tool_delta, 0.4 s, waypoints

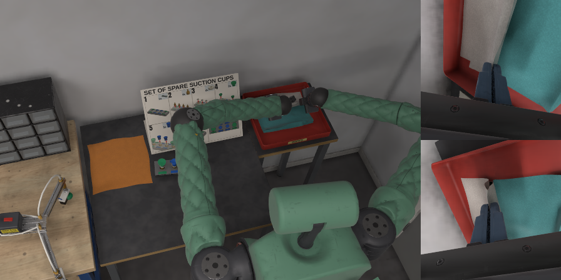R 491 1697 1390, -15 82 55, 21 57 -79, 2. L 320 1697 1344, -15 82 55, 21 57 -79, 2. Base. Camera 2602, 3 82 57, 100 -4 0

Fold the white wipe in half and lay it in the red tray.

R501530499502500500498 L500530499501500500499 B500500500
